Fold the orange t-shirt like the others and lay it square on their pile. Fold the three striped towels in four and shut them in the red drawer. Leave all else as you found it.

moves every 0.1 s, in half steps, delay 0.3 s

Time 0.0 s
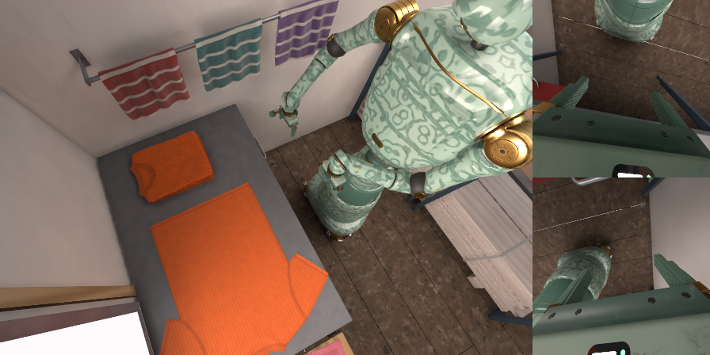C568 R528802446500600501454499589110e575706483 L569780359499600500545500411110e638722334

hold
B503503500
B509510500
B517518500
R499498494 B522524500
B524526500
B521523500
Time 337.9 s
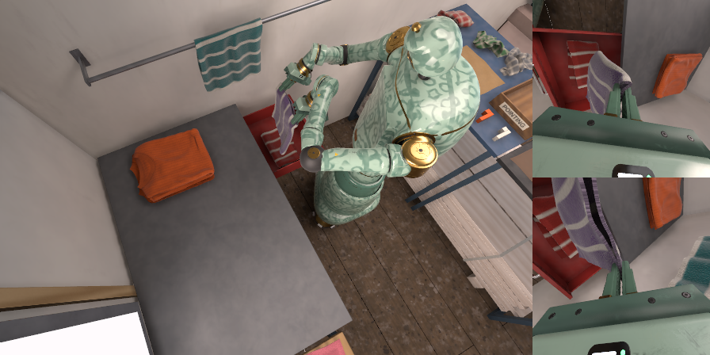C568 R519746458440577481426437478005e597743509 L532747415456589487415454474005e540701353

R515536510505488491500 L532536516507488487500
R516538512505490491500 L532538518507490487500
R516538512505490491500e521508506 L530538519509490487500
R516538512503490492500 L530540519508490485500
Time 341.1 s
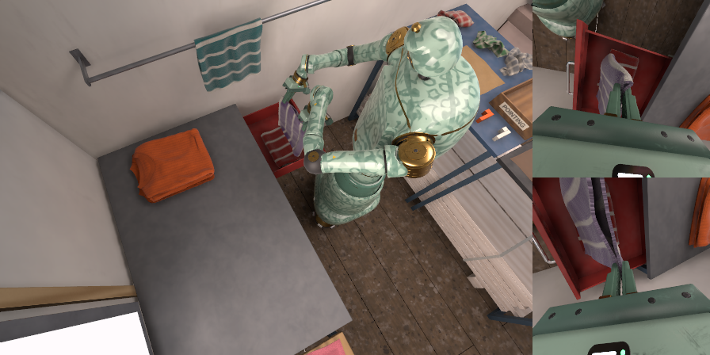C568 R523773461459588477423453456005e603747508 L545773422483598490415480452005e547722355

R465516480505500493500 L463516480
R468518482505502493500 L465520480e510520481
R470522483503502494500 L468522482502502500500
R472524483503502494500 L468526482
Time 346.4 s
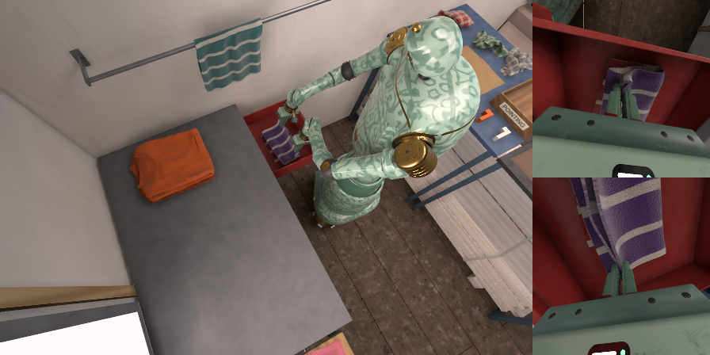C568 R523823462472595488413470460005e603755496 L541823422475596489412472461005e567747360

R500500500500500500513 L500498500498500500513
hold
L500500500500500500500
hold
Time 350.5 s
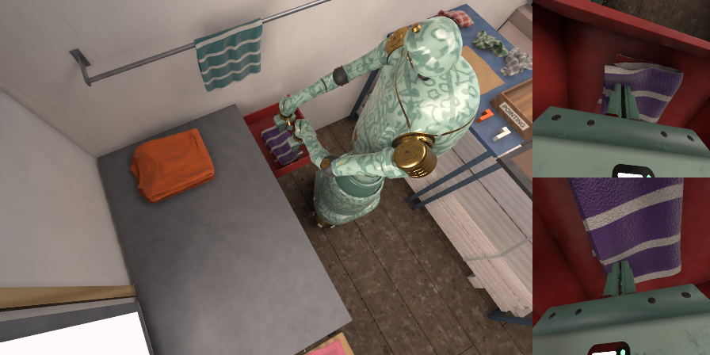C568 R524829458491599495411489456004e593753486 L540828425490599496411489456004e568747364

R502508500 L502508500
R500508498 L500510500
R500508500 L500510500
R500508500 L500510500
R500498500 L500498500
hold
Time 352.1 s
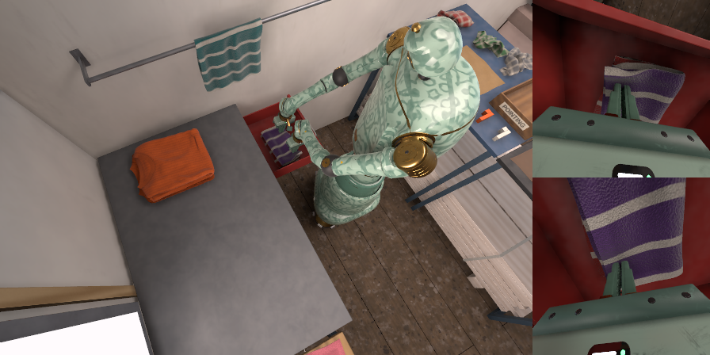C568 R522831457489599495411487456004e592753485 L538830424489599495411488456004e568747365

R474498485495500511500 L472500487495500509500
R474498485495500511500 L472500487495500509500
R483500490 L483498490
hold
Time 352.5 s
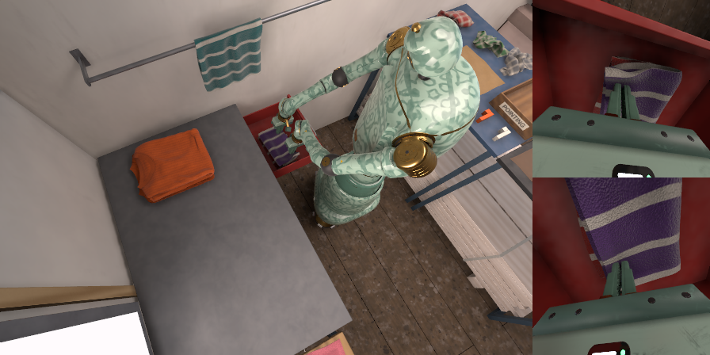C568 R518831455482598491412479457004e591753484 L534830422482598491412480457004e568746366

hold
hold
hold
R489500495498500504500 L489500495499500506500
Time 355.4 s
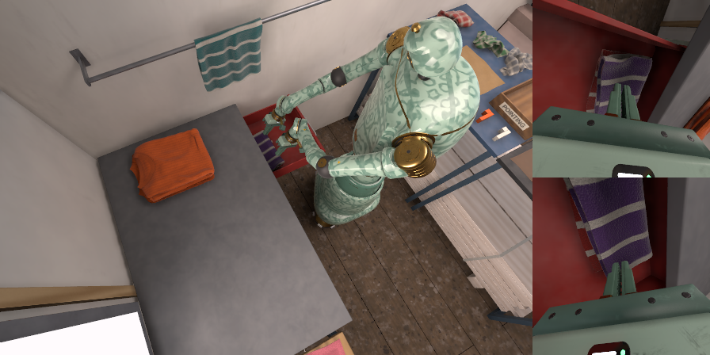C568 R501815446454586477423449462004e592752487 L517814413454586478423449462004e562743360

hold
R500500500
hold
R502492498498500504506 L502492496500500502506
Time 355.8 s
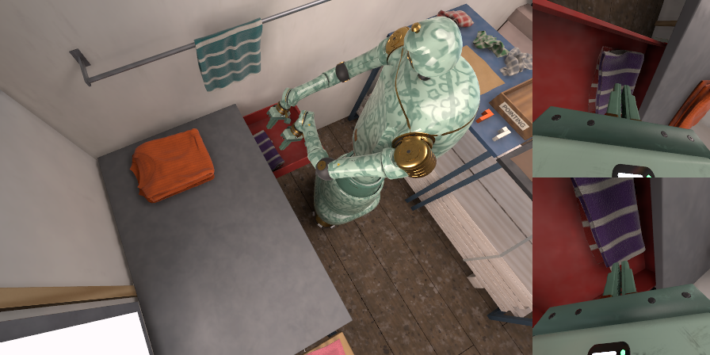C568 R505806448453585477424448462004e595753492 L521805416452585477424447463004e562743359

R505460487495506513500 L503462477495506511500
R506426479491514523507 L505432457490512521512
R507414475487516528500 L500420452489516527500
R505418477487516530505 L491422457489516529505e488492447
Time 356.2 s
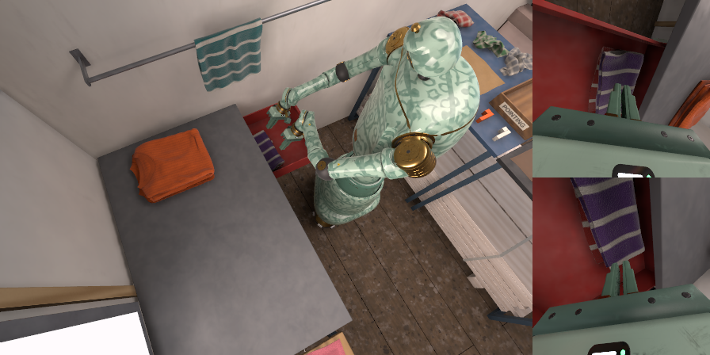C568 R505805448451584476424446463010e597753493 L521804415451584477425445463010e562743356

R501426488489516529500 L476428467489516529500e481482458
R499432494491518529505 L461434476489516529505e478474466
R502438498493520529500 L441440481493518529500e468460470
R506444499495520529504 L425446483495518529504e462446466
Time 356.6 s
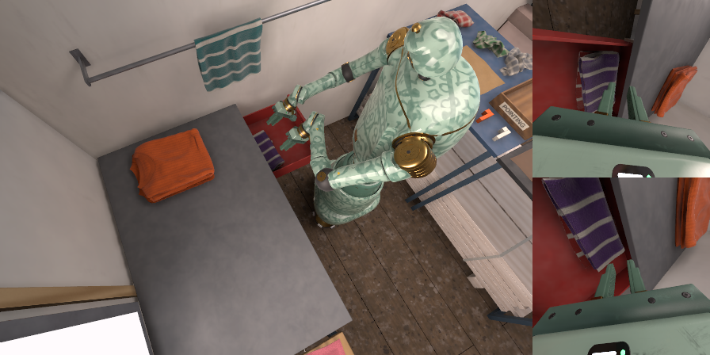C568 R506788443433570477434429477022e605757493 L520787405433571478433429476022e559742345

R508448503495520529500 L409448483495520529500e460438468
R509448507496520531505 L399450482495520529505e462434470
R511452509496520531500 L401452484495520529500e469436474
R511456509495520529504 L410454489495520527504e475444479
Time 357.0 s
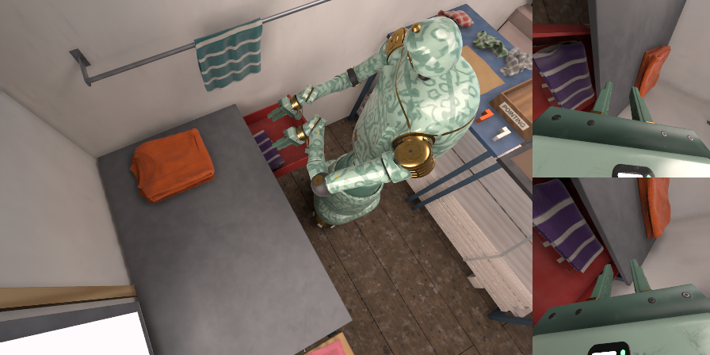C568 R507775443417554485448416488031e613761488 L506775401417553485448416488031e552731338

R509458509497520529500 L427456495497520527500e482456484
R505458507497520529500 L443458499497520529500e488468487
R501458506498518532500 L462458502500516530500e493482493
R498458504502514534504 L474460505502512534504e498494498
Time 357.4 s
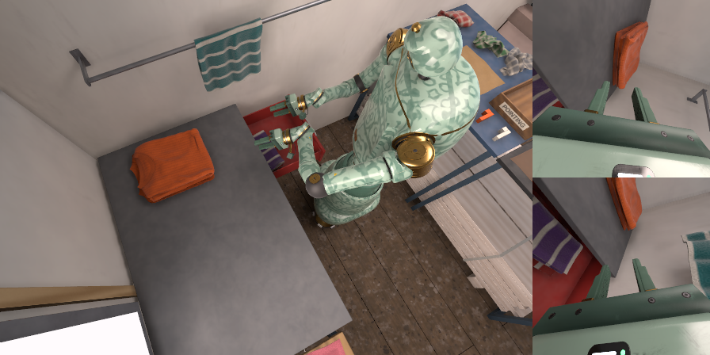C568 R509765445406534496466406497040e622765481 L486765399406534496466406498040e546719333

R496460504504510534500 L485462508504510534500
R495462505504508534500 L487460508504510534500
R493462507504510536500 L489462507504508534500
R491462507504510536504 L489464505504508534504
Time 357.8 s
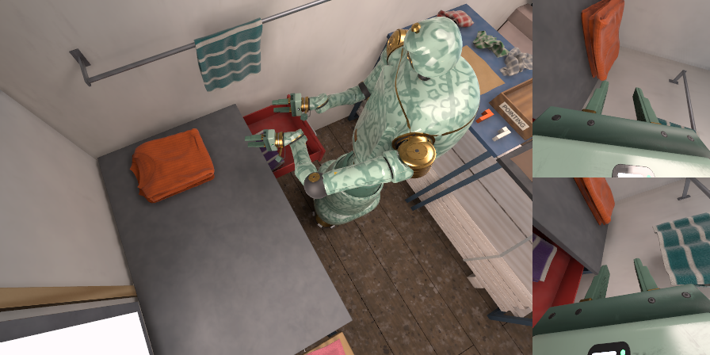C568 R509756446401511507489401500044e626767473 L478756399401511507489401500044e545717333

R491466507506510534500 L493466507504510534500
R489468507506510534500 L497466506504510534500
R487468506504510534500 L498468504504510534500e500506514
R487468506504508532500 L500472504504508532500
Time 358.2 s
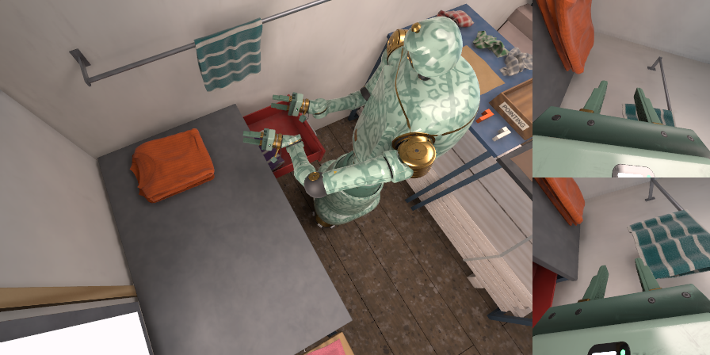C568 R507748447402486514514401497048e626767467 L475748401402487513513401497048e546719334

R492480503503504522500 L500482504502506520500
R498492502501502508503 L502494502501502506503
L502498498
hold
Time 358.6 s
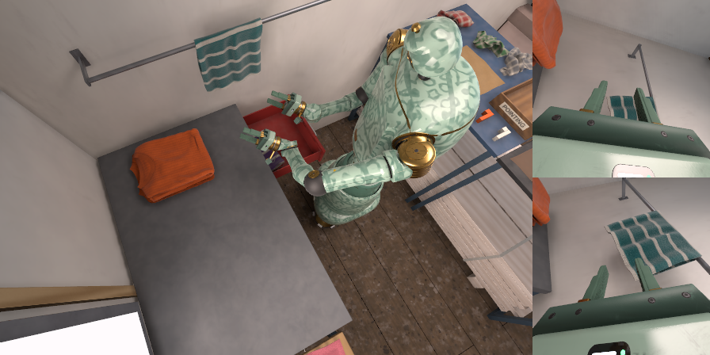C568 R504742448409464519536407492048e619766469 L475742402409464519535407492048e546720336

hold
R500500500500500500503
hold
hold
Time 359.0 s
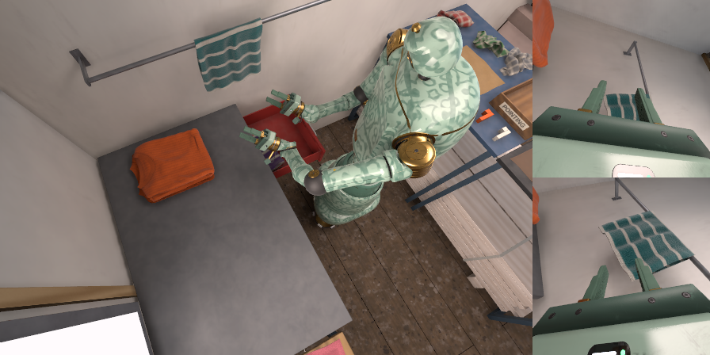C568 R504742448409462519537407492051e619766468 L475742402409463519536407492051e546720336

B501504497
B504515487
B509529473
B513542461
B516550454
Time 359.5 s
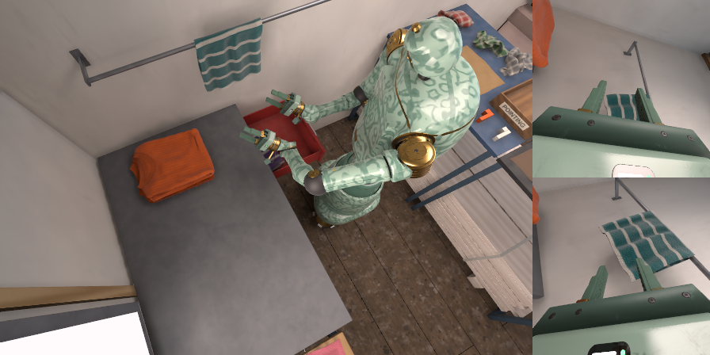C568 R504742449410462520537407492051e619766466 L475742402409463520536407492051e544720335

B517553451
B516550454
B513541462
B509529473
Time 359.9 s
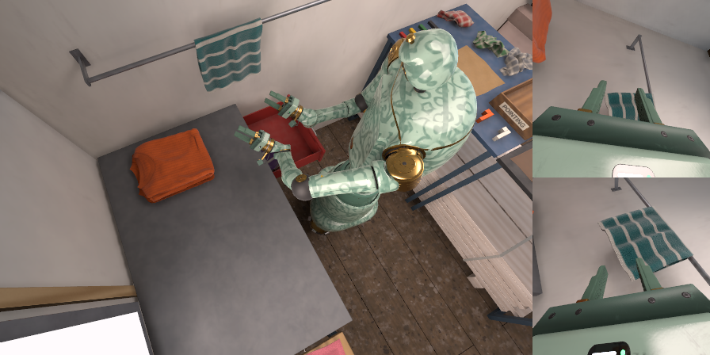C568 R502742446413462531536407487051e618766449 L467742404412463530535407488051e527720329

B504514487
B503506493
B506507489
B511514480
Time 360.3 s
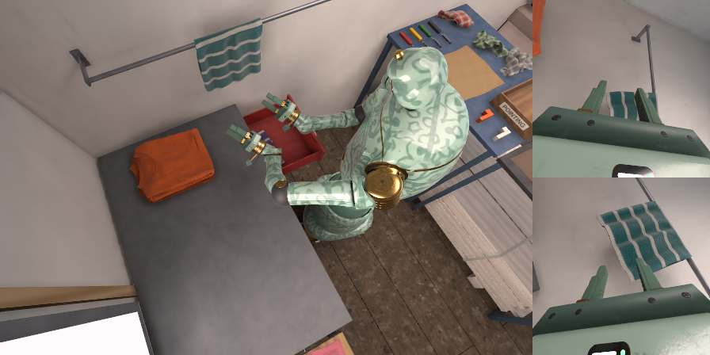C568 R499742445416462539534407484051e616766438 L460742406416463539533407484051e515720326

B517521471
B521526463
B524529458
B525530455
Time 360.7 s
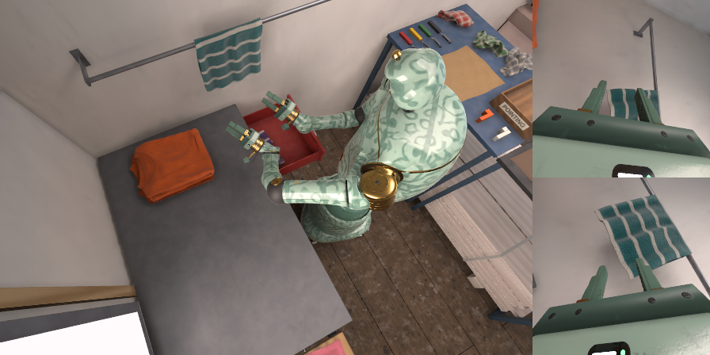C568 R499742448418462543533407482051e614766435 L458742411418463543533407483051e507720329

B525530455
B524530457
B522527461
B519522468
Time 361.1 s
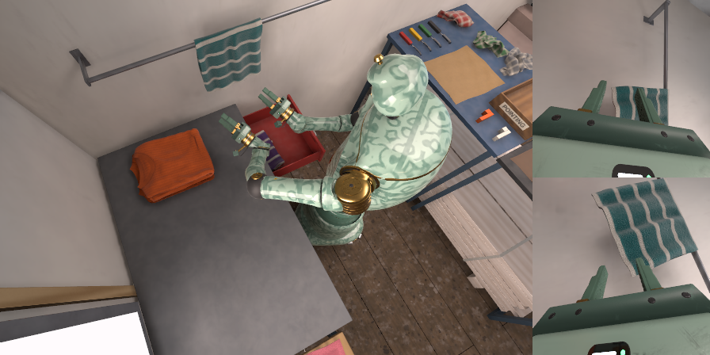C568 R495742455424462553531407478051e608766428 L450742423424463553530407479051e488720336

B514517476
B509511485
hold
hold
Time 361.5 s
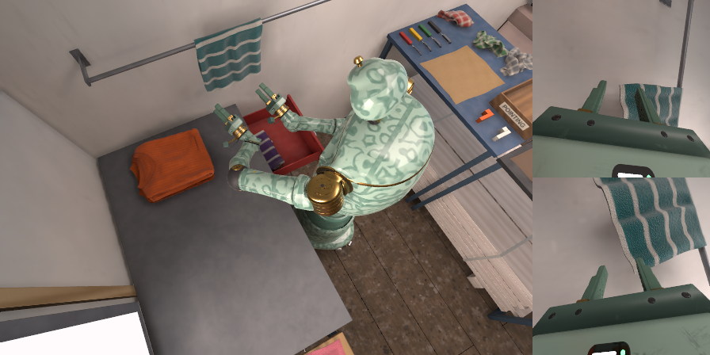C568 R492742461430462561528407475051e602766422 L444742434430463561528407476051e474720343

hold
hold
hold
R499498508502502503500 L500498513502502503500
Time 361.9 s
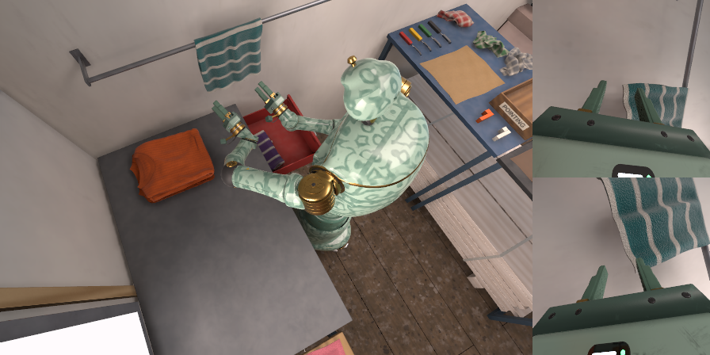C568 R492742462431462562528407474051e602766422 L444742436431463562527407475051e472720344

R500494517508506507500 L498494527508504507497
R498492521509506508500 L498494531509504508500
R499490518508506507500 L497492530509504508500
R499486516508506507500 L499490526507504510500
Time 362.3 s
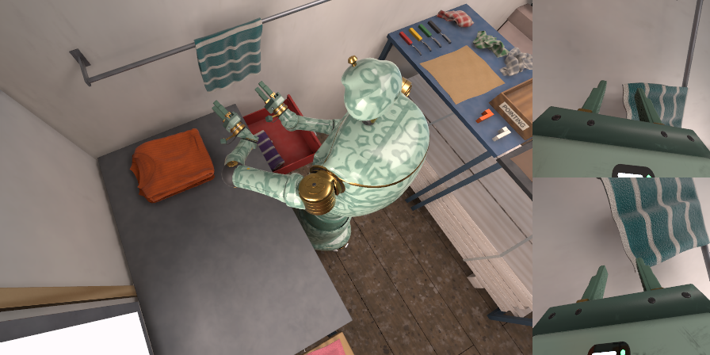C568 R492742463433460562529408473051e600766423 L443741438432461562529408474051e474721347

R499486516507506510497 L500488523507504510500
R498486514507506510500 L497488520508506507500
R497484512509506508500 L496488518508506507500
R498482511509506508500 L498488514509504508500
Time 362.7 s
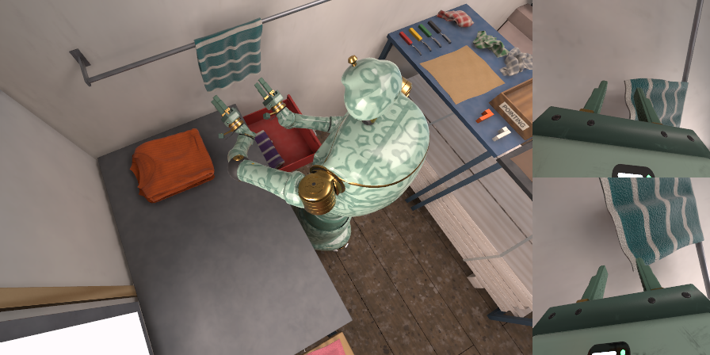C568 R492739467438453563533412466051e597765426 L443740444437452561534412467048e479723353

R500482510508506507500 L500486513509504508497
R499480508508506507500 L497480510509502508500
R498476507510506510496 L498476507509502508500
R498474504510504510500 L499474506509502508500
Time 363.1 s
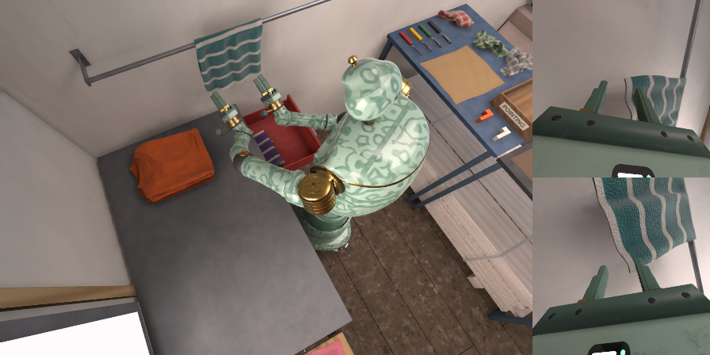C568 R491736470444445562537417459048e593764428 L442737448442445560538417460047e483725358

R497472502509504508500 L498474504509502508500
R498482501 L500482500505502506500
R500492500 L502492499
hold
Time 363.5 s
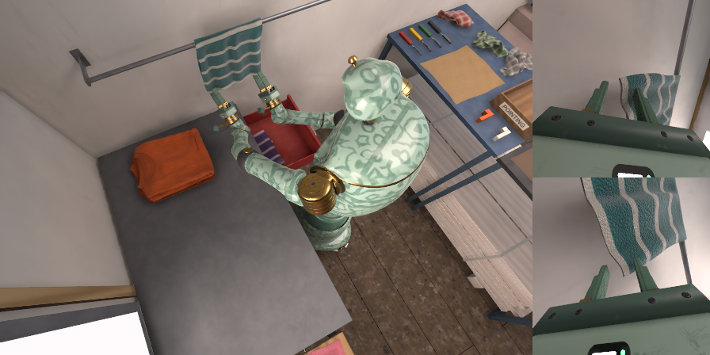C568 R491731472450437560540422452044e589762430 L441732450447438557542422454045e486725361

hold
hold
hold
R500498503500500500496 L500500500500500500495
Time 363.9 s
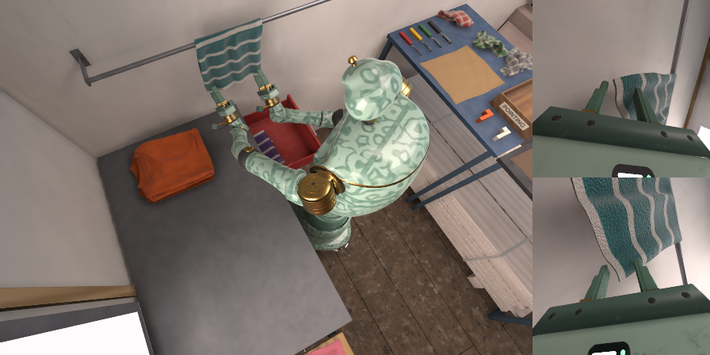C568 R490730472451436559541423451044e589762430 L441731450449436557543423452045e486725361

R499498506500500500492 L498500501500500500492
hold
R500498500500500500492 L502498499500500500492
L502498499
R502498499500500500492 L500498500500500500492
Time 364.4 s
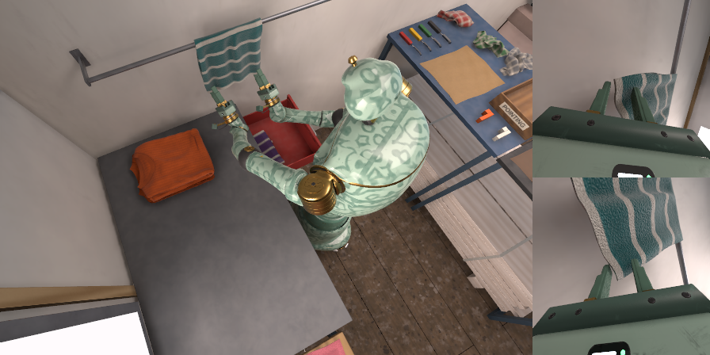C568 R490729473451436560541423451036e588762431 L441731450449436557543423452037e486725362

hold
R500500500500500500492 L502500499500500500492
hold
R502500499501500502495 L500498497500500500494
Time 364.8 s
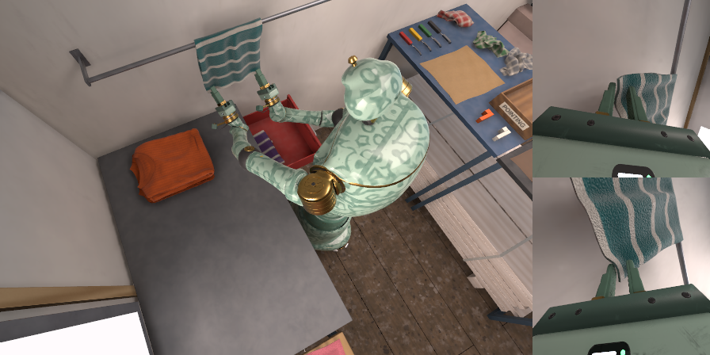C568 R490729473451436560541423451020e588762431 L441731450449436557543423453021e486725362

R502500499 L500498500
R500498500500500500497 L500498500500500500497
hold
R502498499
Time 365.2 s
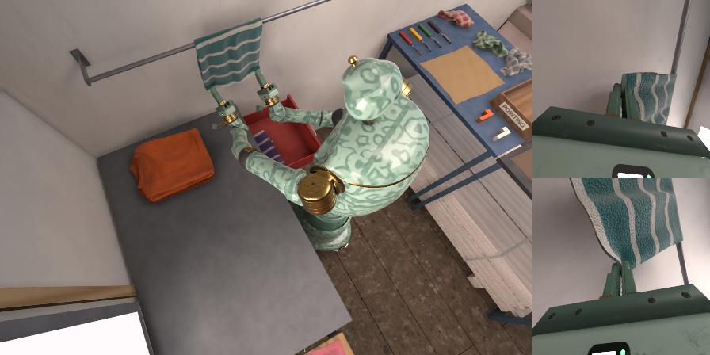C568 R490730473452436559541424450005e588761431 L441731450449436557543423453005e486725361

hold
hold
hold
hold
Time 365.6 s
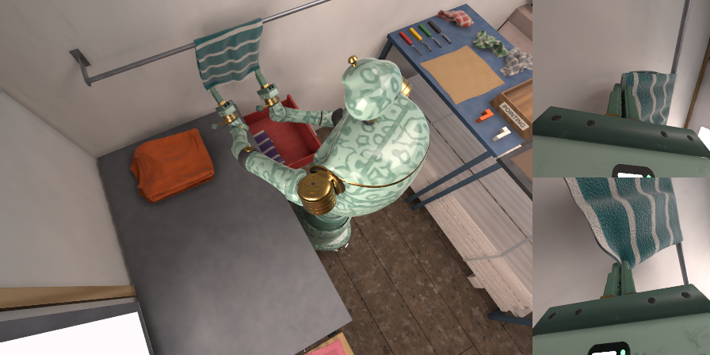C568 R490729473452436559541423450003e588762431 L441731450449436557543423453003e486725361

hold
hold
hold
hold
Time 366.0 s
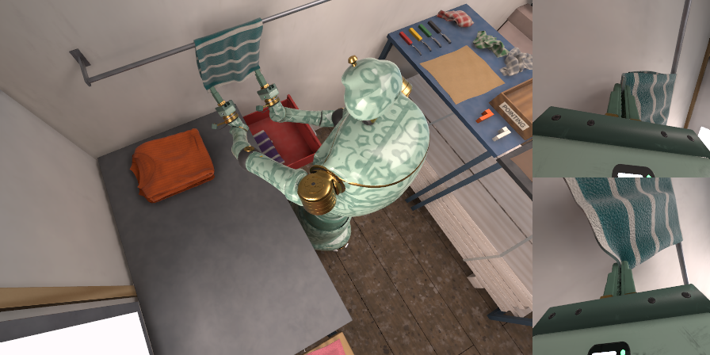C568 R490729473452436559541423450003e588762431 L441731450449436557543423453003e486725361

hold
hold
hold
hold
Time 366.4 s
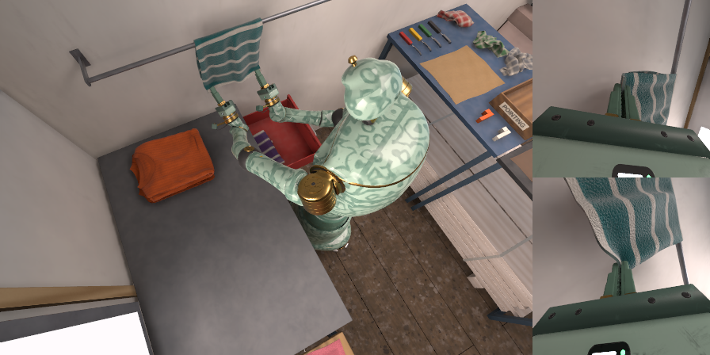C568 R490729473452436559541423450003e588762431 L441731450449436557543423453003e486725361

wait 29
Le504514495
Le506526488
Le506530485
L502500499e508528487
Le512526489
Le513526490
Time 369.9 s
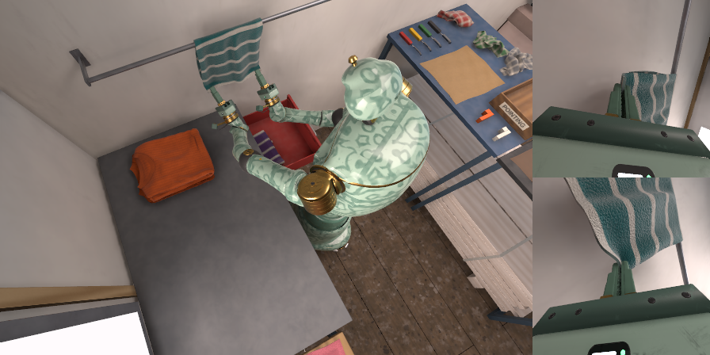C568 R490729472452436559541423450003e588761431 L441731450448436557543423453003e487729359

Le514526492
Le518526494
Le519526496
R502492499499498498500 L502492496499498498500e511524484
